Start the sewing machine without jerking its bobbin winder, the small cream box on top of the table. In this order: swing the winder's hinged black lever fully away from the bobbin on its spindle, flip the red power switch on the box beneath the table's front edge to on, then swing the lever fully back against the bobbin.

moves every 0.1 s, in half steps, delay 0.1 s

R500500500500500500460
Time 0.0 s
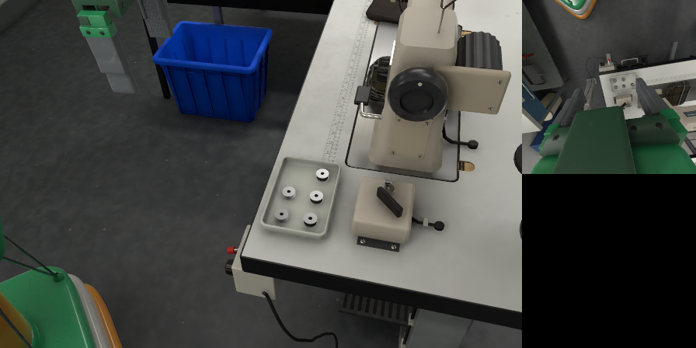C546 R462579373505600503524496597094e406483339

R506504499501508498460
R514508498501518496460
R522518496502534494468
R535528493501552491500
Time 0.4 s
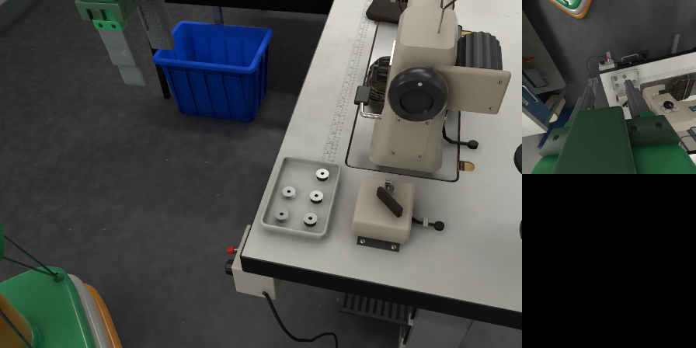C546 R464580373507600503534495594050e406482340

R541532490502562490500
R543532491504564488500
R544532490505564486500
R544532490508564486500
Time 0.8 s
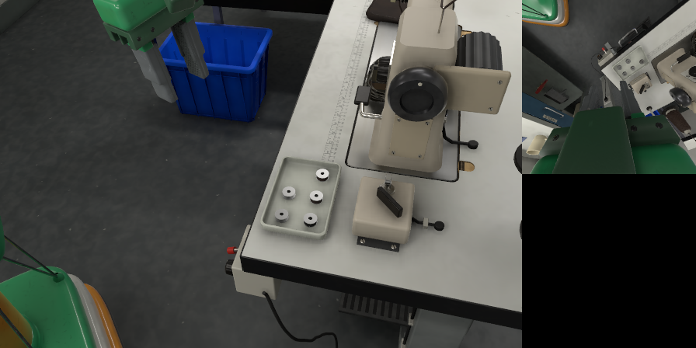C546 R473587371515599499572489569040e410483347

R546532491509562484500
R544530490509562484500
R542530488512564484500
R544530490513562482500
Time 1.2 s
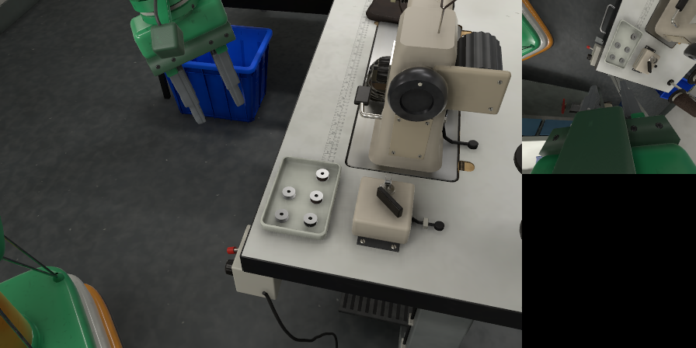C546 R483595368525597496594477527040e416485356

R544532490514562483500
R544534490517562483500
R544532490518560481500
R541530490518560481500
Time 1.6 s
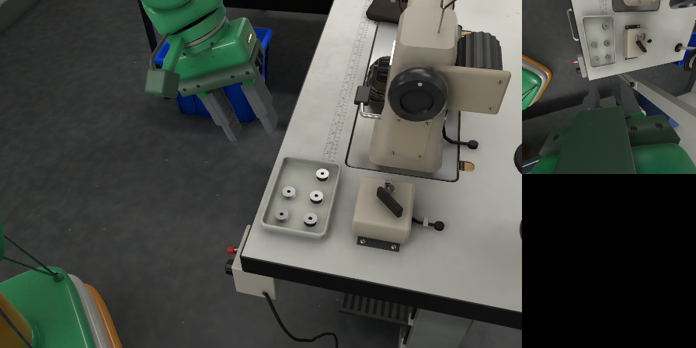C546 R492602366534594493591465478040e422490364

R543530491521560481500
R543532491521560481500
R546532491522558479500
R544530490525558478500
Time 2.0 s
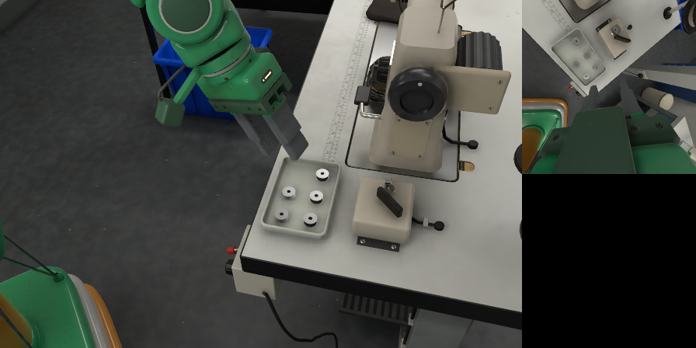C546 R502610364543590490566461436040e428497372

R543528491527556480500
R543530491527556480500
R546532491528554478500
R543532491531554477500
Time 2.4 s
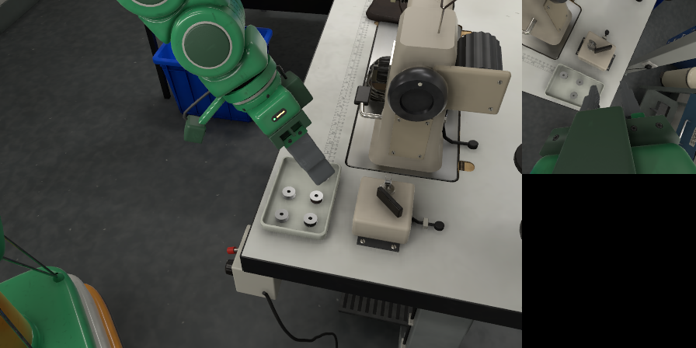C546 R512617362552585487526470408040e434506378

R543528491531554477500
R543528491531552477500
R535526493527544480500
R526518494519530484500
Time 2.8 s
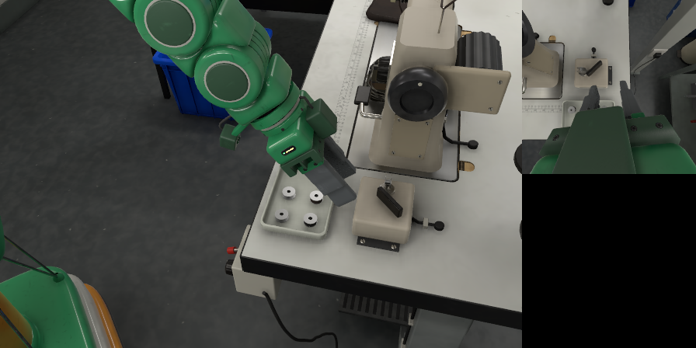C546 R521624359559579484484492402040e440516382

R516508499512518489500
hold
hold
hold
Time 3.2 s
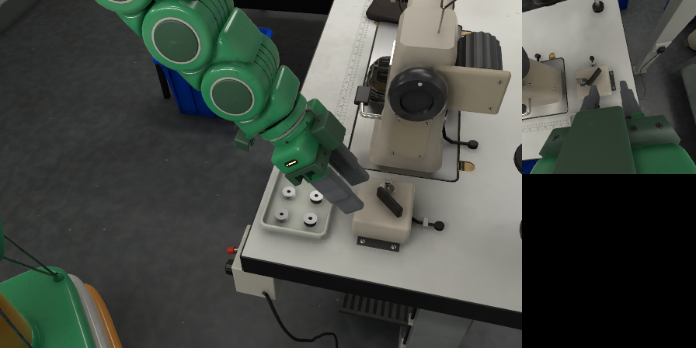C546 R524626359562577482472500404040e442521382

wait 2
R512502501
R524508500
R540514502
R552518502500498500500
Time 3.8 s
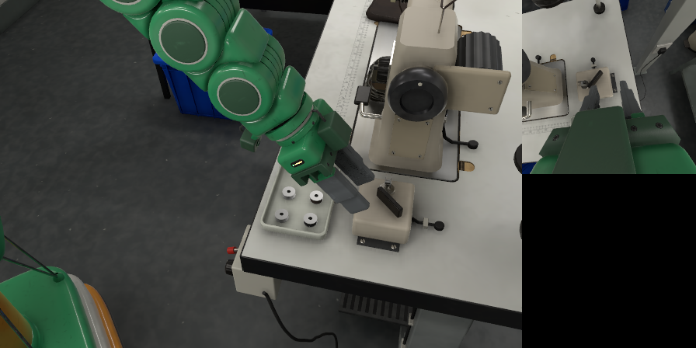C546 R527626359562577482472500404040e444522383

R556522500
R553520501
R537522499
R524520497
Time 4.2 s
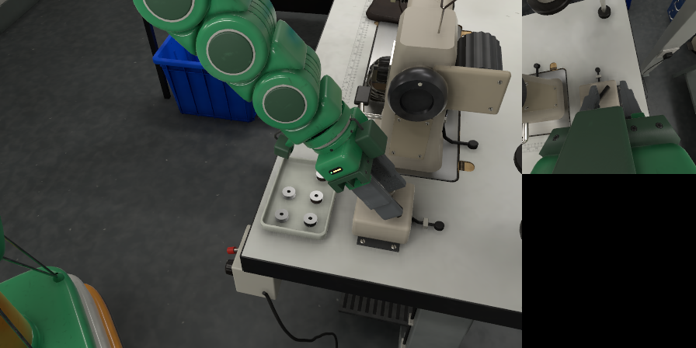C546 R538631360561577483473500404040e449533383

R517520497
R510520497
R498512499
R490502503
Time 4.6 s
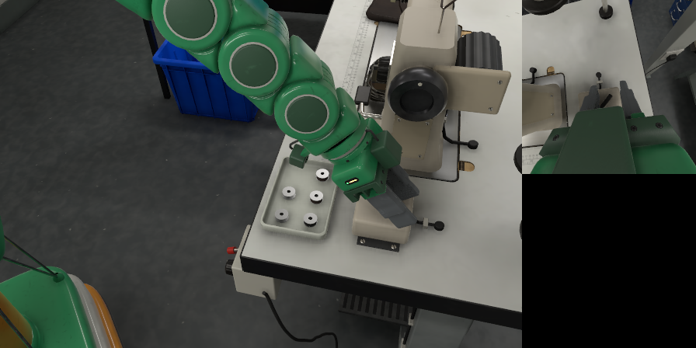C546 R542635359562577483473500404040e450539381

R484500501
R483500500
R481500499
R478500497
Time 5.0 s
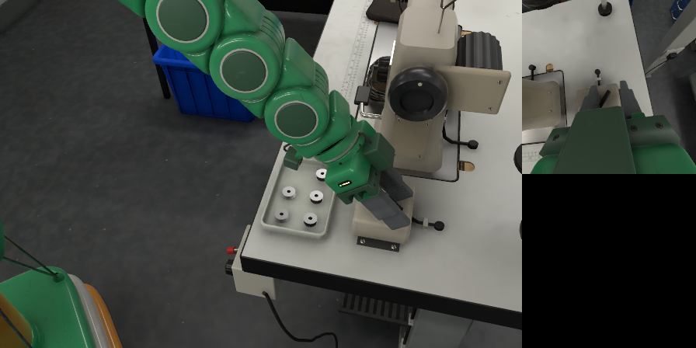C546 R539636360562576483473501404040e451537382

R476502493
R481502492
R485500490
R485500487
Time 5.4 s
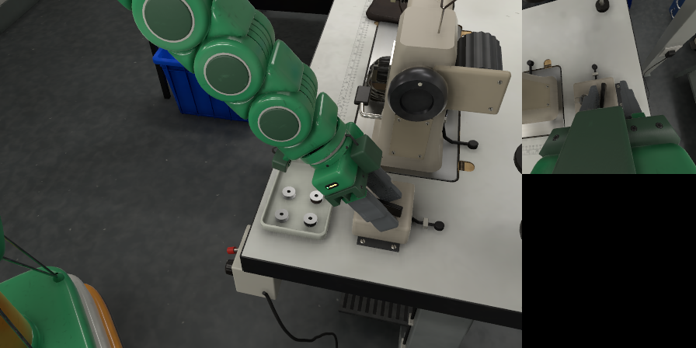C546 R536636359562576483473501404041e451533381

R488502486
R492502487
hold
hold
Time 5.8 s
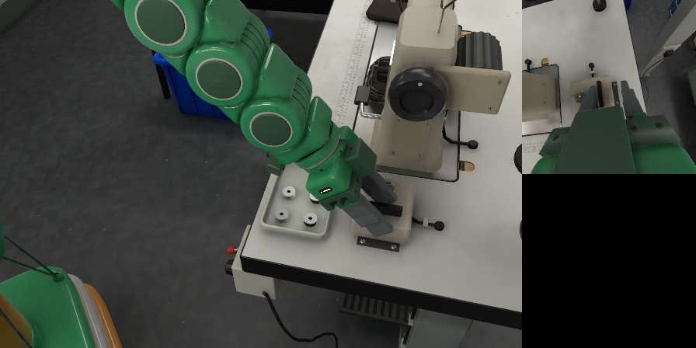C546 R534636357563576484473501404044e451531379

R494498501
R492492511498498503507
R485478514
R476468513500500500483
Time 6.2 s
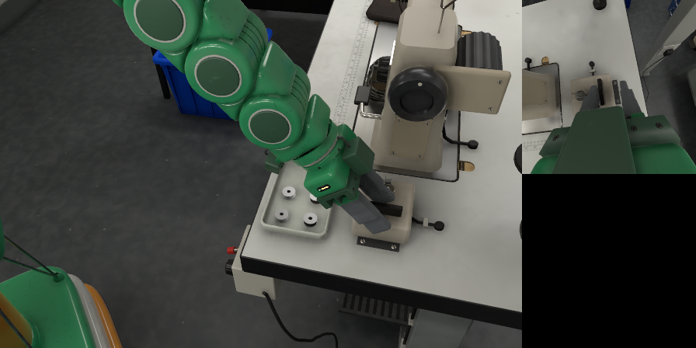C546 R533635358562577483474500404040e450531381

R463470511
R448480512500500503500
R428498515501500506500
R415512521501500508500
